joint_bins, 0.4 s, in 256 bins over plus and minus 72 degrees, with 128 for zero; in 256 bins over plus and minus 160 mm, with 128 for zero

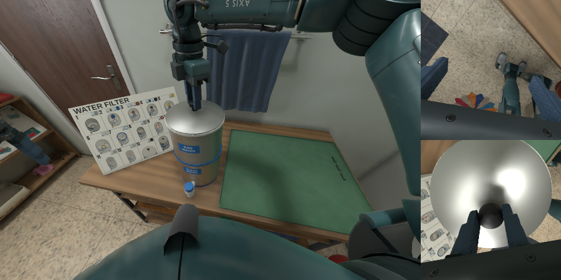R joints 120 10 -107 75 -59 88 124, 489 -16 347, 1 0 -100, -90 -43 0, 30. L joints 95 84 -75 116 -81 108 -137, 350 398 304, 1 0 -100, 18 -98 0, 110. Torso joints 432. Base. Head -8 45. Camera 110 -11 563, 70 -10 -70, -14 -99 0

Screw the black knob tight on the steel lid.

128 128 128 128 128 128 128 94 128 128 128 128 128 128 128 255 128 128 128 128 128 128
